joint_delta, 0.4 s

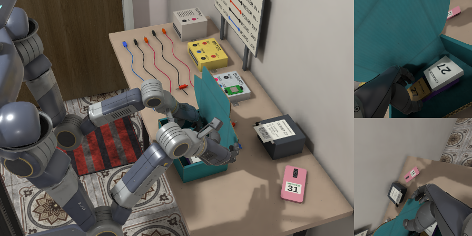R joints 26 33 -28 105 27 -83 113, 593 -148 208, 58 77 -28, 45 -58 -68, 59, tips 15 10 125, 21 84 126, 4 84 125, -13 84 121, -27 86 109. L joints -46 30 29 88 -29 -79 14, 544 56 40, -1 6 -100, -100 -7 0, 55, tips 16 -11 125, 20 -82 126, 4 -81 126, -13 -81 121, -28 -84 109. Torso joints 556. Base. Camera 202 -978 1118, 21 70 -68, 96 -29 0

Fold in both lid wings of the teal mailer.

R500501504500502498497501t500500500i500500500m500499500r500500500 L495502544614567449464499t500500500i501501500m500499500r501499500l500500500 B500500500
